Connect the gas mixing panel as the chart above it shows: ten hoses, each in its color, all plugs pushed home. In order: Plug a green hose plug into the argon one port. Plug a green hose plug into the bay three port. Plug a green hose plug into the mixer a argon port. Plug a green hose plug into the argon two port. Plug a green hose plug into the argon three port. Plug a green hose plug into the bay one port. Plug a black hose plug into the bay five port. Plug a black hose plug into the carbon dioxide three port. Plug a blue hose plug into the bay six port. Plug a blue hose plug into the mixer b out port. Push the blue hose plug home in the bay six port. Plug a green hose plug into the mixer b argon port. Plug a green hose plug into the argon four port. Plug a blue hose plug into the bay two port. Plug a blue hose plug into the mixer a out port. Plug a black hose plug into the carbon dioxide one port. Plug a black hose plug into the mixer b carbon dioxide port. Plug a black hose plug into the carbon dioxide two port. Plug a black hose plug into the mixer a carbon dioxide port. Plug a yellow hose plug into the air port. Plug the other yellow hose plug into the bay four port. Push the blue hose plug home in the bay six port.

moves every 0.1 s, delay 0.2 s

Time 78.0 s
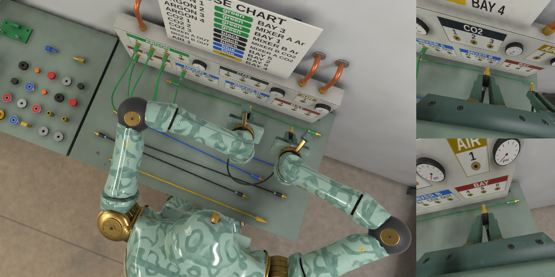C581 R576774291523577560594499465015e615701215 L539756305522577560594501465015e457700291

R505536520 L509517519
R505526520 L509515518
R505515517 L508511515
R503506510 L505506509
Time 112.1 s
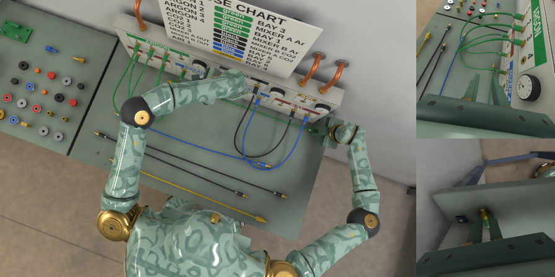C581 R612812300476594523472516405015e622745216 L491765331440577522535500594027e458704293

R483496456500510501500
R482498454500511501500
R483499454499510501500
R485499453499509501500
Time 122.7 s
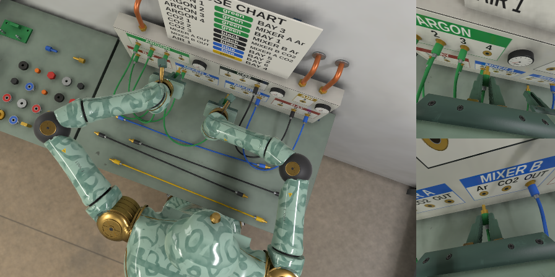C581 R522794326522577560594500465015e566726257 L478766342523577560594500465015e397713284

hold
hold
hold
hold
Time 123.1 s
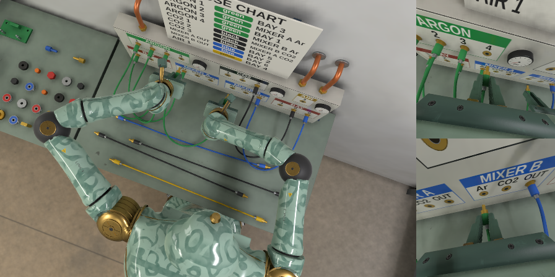C581 R522794326522577560594500465015e566726257 L478765342523577560594500465015e397713284

hold
hold
hold
R503499501 L499499504
R506499504 L499499509501501500500
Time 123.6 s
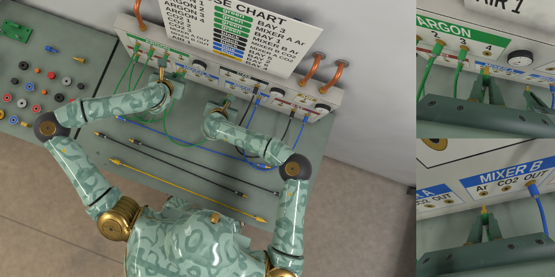C581 R522794326523577560594500465015e566726257 L478765342523577560594500465015e397713284

R506499505 L499499510
R505499506501499500500 L500499509
R504499506 L501499509
R504499507500500500500 L503499508500501500500
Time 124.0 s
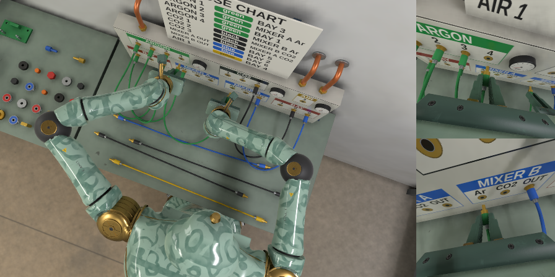C581 R524793328522577560594500465015e567726257 L478765346523576560593500464015e398713285

R503499507 L503499507
R502500506 L502499506
R502499505 L502499505
R502499505 L502499505
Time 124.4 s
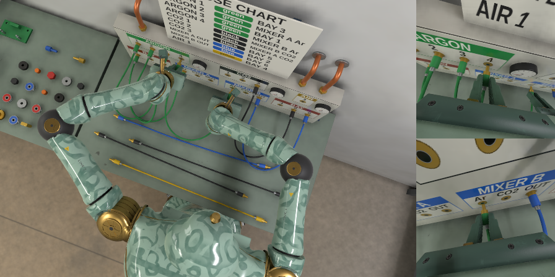C581 R526794332522577560594500465015e567727257 L479765350524576560593500463015e399713286

R502499505 L502499505
R503499505 L502499505
R503499504
hold
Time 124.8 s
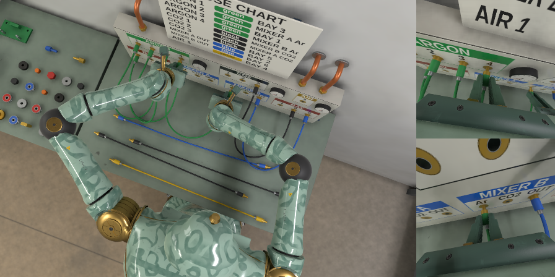C581 R526794334522577560594500466015e567728257 L480765351524577560593500463015e401713287

hold
R504499507 L503499507
R506499511 L504499512
R506499512 L505499513
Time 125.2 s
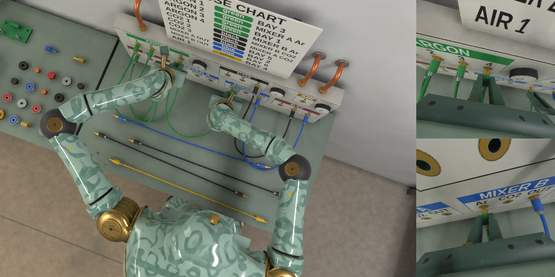C581 R526793334522577560594500466015e567728257 L480765352523577559593500463015e401713287

R507499515 L505499515
L505500514503500499500
hold
R503499504 L501499504
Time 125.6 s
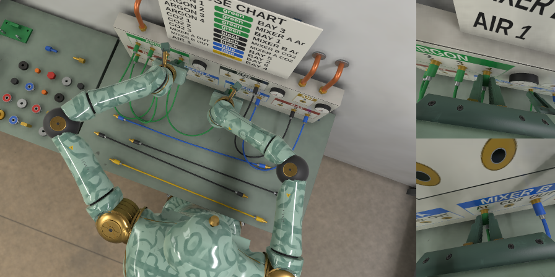C581 R527793336521578559594500465015e565729257 L480765354523578558593500464015e404713288

R501499498 L499499499
R501499497 L499499497
R501499497
hold
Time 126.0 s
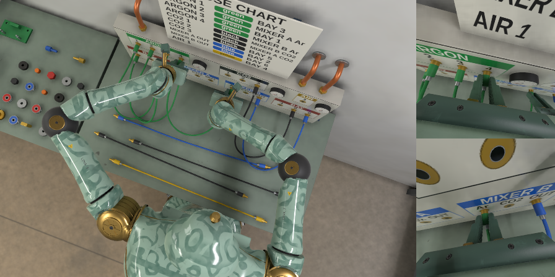C581 R527794336522577560594500466015e566728257 L480765354524576560593500463014e402713288

hold
hold
R501499497500501500513 L500499498500500500513
hold
hold
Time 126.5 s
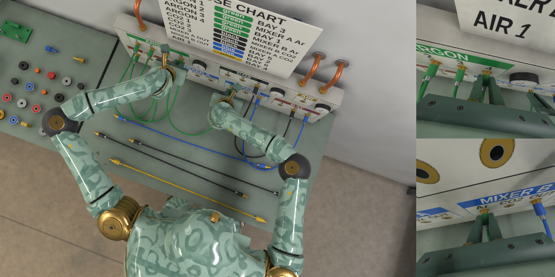C581 R527794336522576561594501466015e567728257 L480765354524576560593500463015e402713288

hold
R499499498 L499498498
R495493488 L496493488
R491486476 L492487475
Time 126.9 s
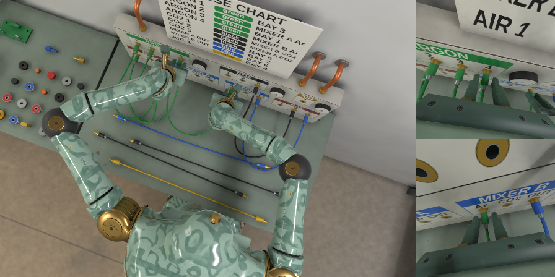C581 R527794335522576561594501465028e567728257 L480765353524576560593500464027e402713288

R488483467 L488483466e481492484
R487483463 L486484463
R488482462500503500500 L485491463500497500500
R489481462499506500500 L484499463499493500500
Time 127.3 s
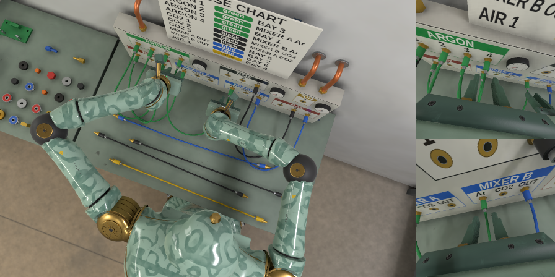C581 R523788324522576561594501465028e568722256 L476760342524576561593500464027e396711283

R493480464499511500500 L483509466499488500500
R500480467499514499500e491481496 L484517472499484501500
R511481471499515500500 L488519478499482501500
R521482475500515500500 L492516482499482500500
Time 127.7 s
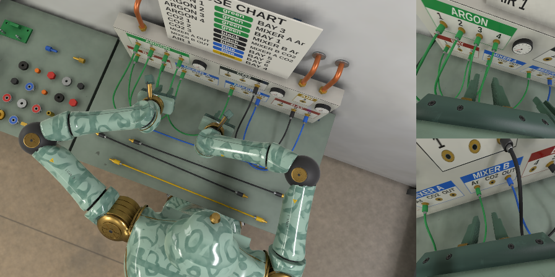C581 R519780308529576558589501455028e567712254 L469761327516576563597499476027e389712277

R530482478500514500500 L496511485500482500500
R534483479499513500500 L498509488500482501500
R537483480499513500500 L499508489499482501500
R538483480499513499500 L500508489499481501500
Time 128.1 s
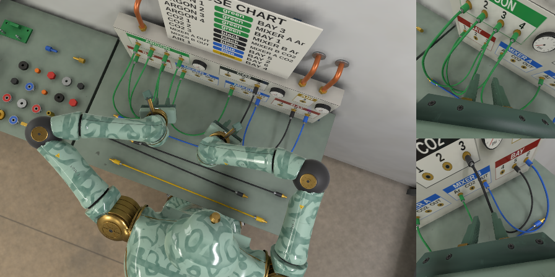C581 R529772298540576551578501437028e570704251 L465767320498576565600499503027e394710281

R537483479499513499500e524486484 L500508489500481500500
R537483479500513500500e525489483 L499507488500482500500
R537483480500513500500e524488481 L499507488500482501500
R536483480500513499500e522488480 L500508488500482501500
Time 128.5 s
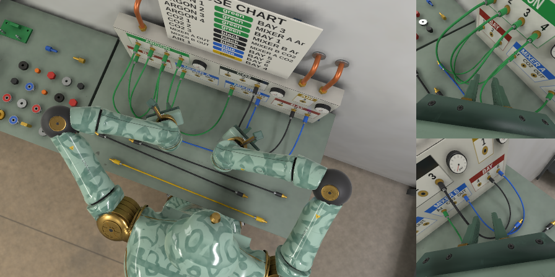C581 R545764289549577542565501424028e580697244 L465771315480576561595499531027e406705287

R536482479499512499500 L500508488500482500500
R536482479499512499500 L499507488500482500500
R536482479500513500500 L500507487499482500500
R534484481500512500500 L501507488500483500500
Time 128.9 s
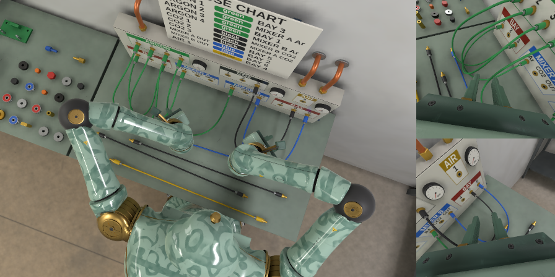C581 R561757280555577532550500413028e591692235 L465775310464576554583500556027e417705291

R521490488500508500500 L500505493500490500500
R507496495 L500501498500497500500
R500499499499501499500
hold
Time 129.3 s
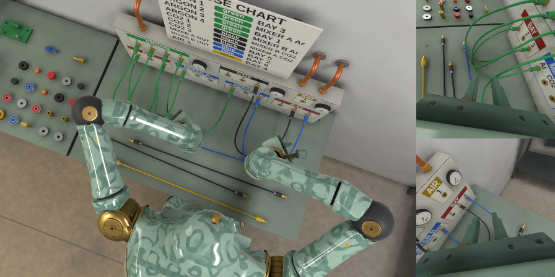C581 R572752274559577525538501407028e599689225 L465777306454576545570500571027e424707294

L500500499
hold
hold
L499500500
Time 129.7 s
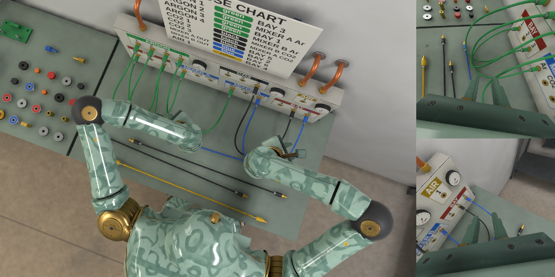C581 R572752274560577524537500407028e598688225 L465777306454576545570500571027e424707294

hold
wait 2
B499502500
B497509500
B493518500
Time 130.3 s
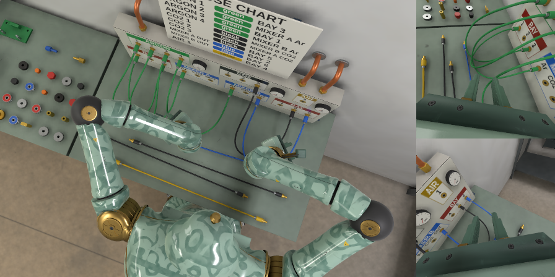C581 R572752274560577524537500407028e598688225 L465778306454576545570500571027e424707294

L497500500 B490527500
B487534500
B485539499
B484542499
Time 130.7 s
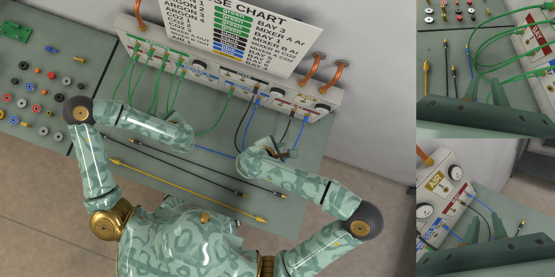C581 R564752274559577524537500407028e590688225 L457777306454576545570500571027e416707294

B484543500
B485541500
B487536500
B489529500
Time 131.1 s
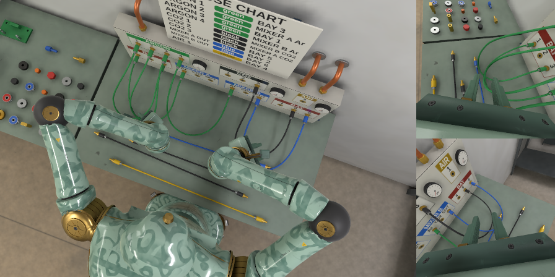C581 R545752273560577524537500407028e571688225 L438778306454576545570500571027e397707294

B492521500
B495512500
hold
hold
